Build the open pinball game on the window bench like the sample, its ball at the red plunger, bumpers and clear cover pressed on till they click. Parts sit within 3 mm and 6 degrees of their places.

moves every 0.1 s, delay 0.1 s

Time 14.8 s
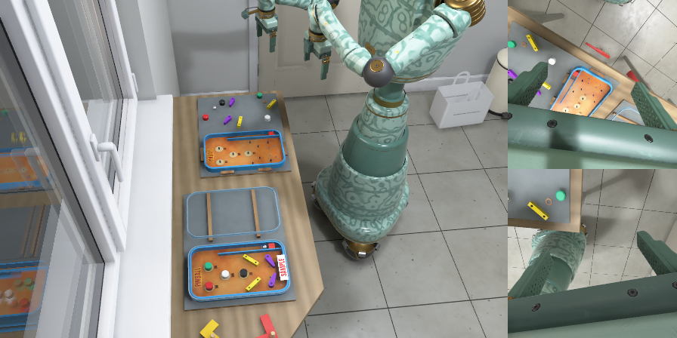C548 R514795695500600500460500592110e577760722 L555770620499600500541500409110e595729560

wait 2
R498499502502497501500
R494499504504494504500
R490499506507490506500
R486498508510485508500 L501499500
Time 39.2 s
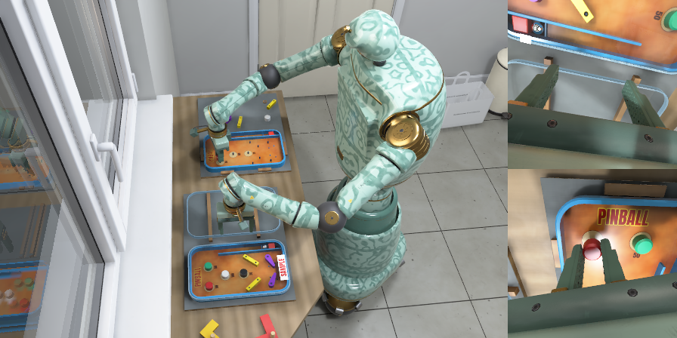C548 R469841577500600500466500594023e516789632 L486829487500600500400500491084e555786468

R501509500
R501508500
R500508500
R500509500
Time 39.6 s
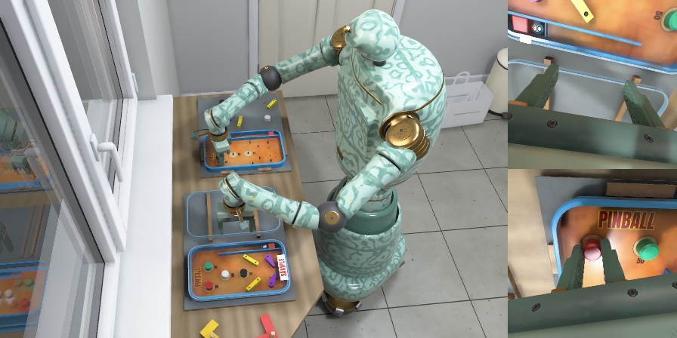C548 R469845577500600500466500594023e517790631 L486829487500600500400500491084e555786468

R500512501
R501515501
hold
hold
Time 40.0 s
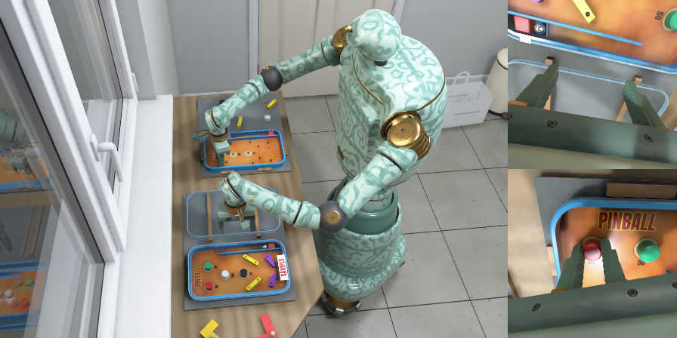C548 R469846577499600499466500594023e517790631 L486829487499600500400499491084e555786468

hold
R501512501
R501511501
R501506501
R501502501500500499510
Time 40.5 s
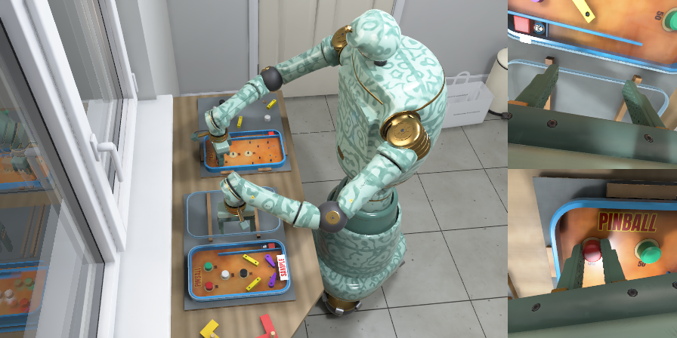C548 R469846577499600500466500594023e517791631 L486829487500600500400500491084e555786468

R501501500500500499508
hold
hold
hold
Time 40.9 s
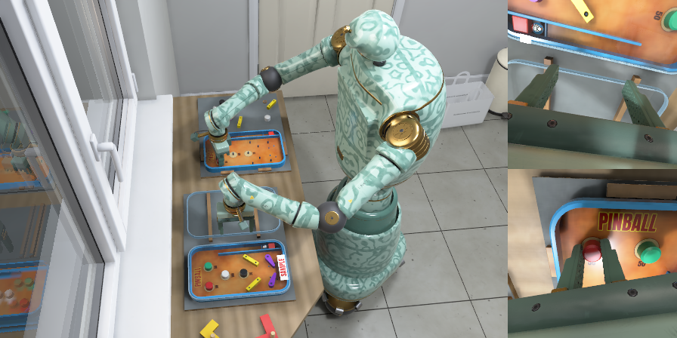C548 R469846577500600500466500594022e517791631 L486829487500600500400500491084e555786468

hold
R501497500
R501484501
R500472505500500500511
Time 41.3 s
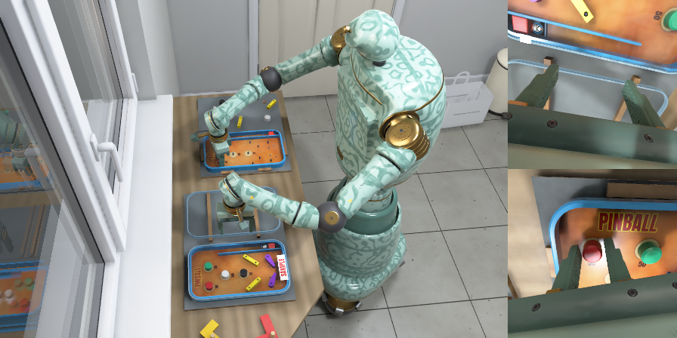C548 R469846577500600500466500594030e517791631 L486829487500600500400500491084e555786468

R500473522
R501482538
R500491549
R500498553
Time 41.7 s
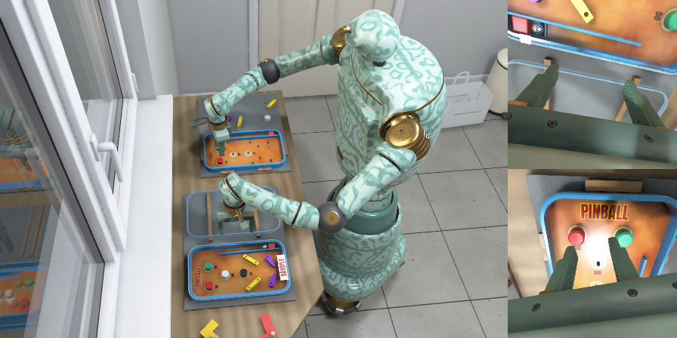C548 R469836586500600499466500594041e516787640 L486829487500600500400500491084e555786468

R500501554
R500501554
R500500554e516499535
R501500553
